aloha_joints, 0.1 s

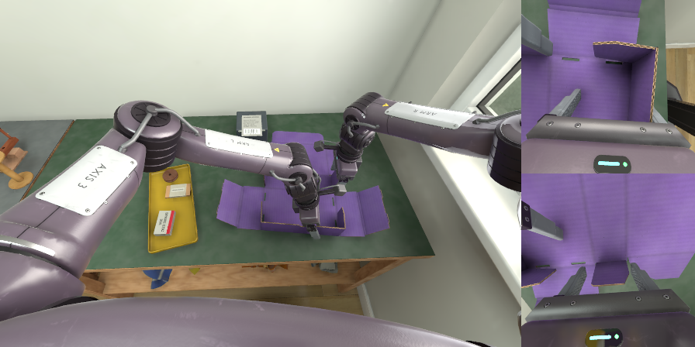R joints 88 25 -118 65 -63 10 42, 573 -202 46, 0 0 -100, 100 2 0, 82. L joints 80 1 -114 77 -44 0 77, 432 -132 17, 0 -35 -94, -100 -1 0, 99. Torso joints 789. Base. Head 6 54. Camera 123 8 670, 58 6 -81, 10 -100 0
[1.396, 0.021, -1.996, 1.346, -0.770, 0.005, 1.339, 0.90, 1.541, 0.432, -2.059, 1.136, -1.100, 0.177, 0.737, 0.74, 0.789, 0.000, 0.000, 0.000, 0.098, 0.948]

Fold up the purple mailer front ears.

[1.365, -0.007, -2.008, 1.261, -0.780, 0.086, 1.311, 0.91, 1.539, 0.427, -2.061, 1.123, -1.100, 0.184, 0.731, 0.74, 0.788, 0.000, 0.000, 0.000, 0.098, 0.948]
